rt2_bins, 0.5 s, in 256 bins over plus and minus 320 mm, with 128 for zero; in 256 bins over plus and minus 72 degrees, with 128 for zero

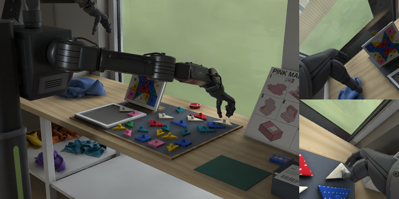R 705 -389 50, 0 0 -100, 92 -38 0, 23, tips 12 21 104, 20 57 105, 5 57 106, -8 34 56, -18 32 50. L 529 209 364, 0 0 -100, -100 0 0, 81, tips 13 10 103, 18 -89 104, 3 -90 105, -11 -90 102, -24 -88 86. Base. Camera -681 -1322 624, 68 68 -29, 71 -71 0

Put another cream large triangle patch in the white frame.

0 128 128 122 128 128 128 224 128 131 128 128 125 128 128 125 128 128 128 128 128 128 128 128 128 128 128 128 128 0 128 128 128 128 128 128 128 128 128 128 128 128 128 128 128 128 128 128
